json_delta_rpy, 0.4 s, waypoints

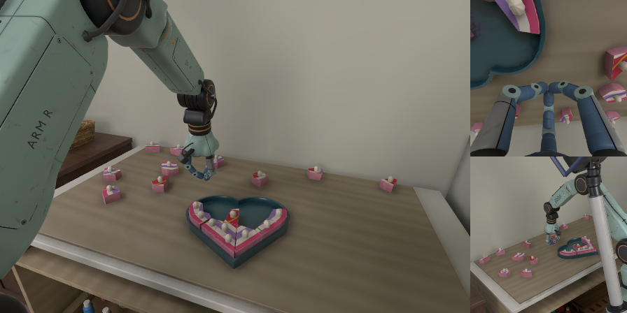R 564 33 83, 18 3 -98, 57 81 14, 3, tips 0 -10 144, 8 5 143, -8 5 143. Base. Camera -73 -270 452, 87 28 -40, 32 -95 2

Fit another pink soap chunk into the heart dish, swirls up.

{"arm": {"position": {"x": 103.6, "y": 22.5, "z": -0.6}, "rotation": {"roll": -1.0, "pitch": -10.4, "yaw": 5.2}, "grip": 0.01, "thumb": {"thumb_x": 0.0, "thumb_y": -0.2, "thumb_z": 2.4}, "index": {"index_x": 1.7, "index_y": 0.8, "index_z": 3.1}, "middle": {"middle_x": -1.0, "middle_y": 0.1, "middle_z": 3.0}}}
